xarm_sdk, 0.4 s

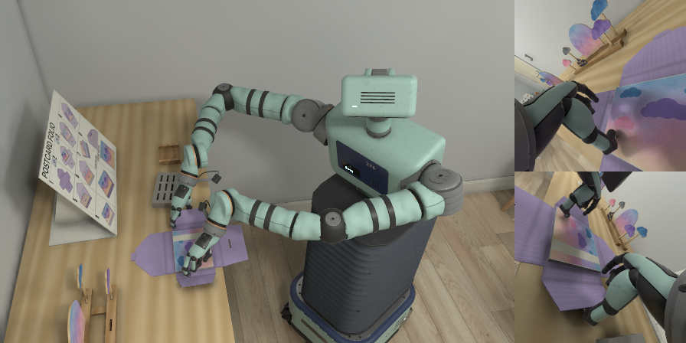R 580 -314 814, 13 5 -99, 93 35 14, 40, tips 13 4 97, 13 75 97, 5 37 62. L 654 -140 817, 13 3 -99, -96 -23 -14, 39, tips 12 -4 96, 13 -74 97, 5 -36 63. Base. Camera 1108 555 1911, -52 -54 -67, -73 68 3
right.set_servo_cartesian([580.5, -313.9, 814.1, 172.2, -0.1, 110.5])
right.set_gripper_position(418)
right.move_thumb(12.7, 3.6, 96.6)
right.move_index(12.7, 74.8, 97.1)
right.move_middle(5.1, 37.0, 62.2)
left.set_servo_cartesian([653.9, -140.1, 817.4, -172.1, -0.2, -76.5])
left.set_gripper_position(407)
left.move_thumb(11.8, -4.2, 96.4)
left.move_index(12.8, -74.3, 96.9)
left.move_middle(5.1, -36.5, 62.8)
base.move(0.0, 0.0, 0.0)

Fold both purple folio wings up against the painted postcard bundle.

right.set_servo_cartesian([604.1, -314.8, 807.6, 172.1, -0.1, 110.5])
right.set_gripper_position(416)
right.move_thumb(13.3, 3.8, 96.6)
right.move_index(12.7, 74.9, 96.8)
right.move_middle(5.1, 37.0, 62.1)
left.set_servo_cartesian([653.2, -141.1, 814.5, -171.9, -0.2, -76.5])
left.set_gripper_position(415)
left.move_thumb(14.1, -3.2, 97.2)
left.move_index(12.7, -74.4, 96.8)
left.move_middle(5.1, -36.7, 63.2)
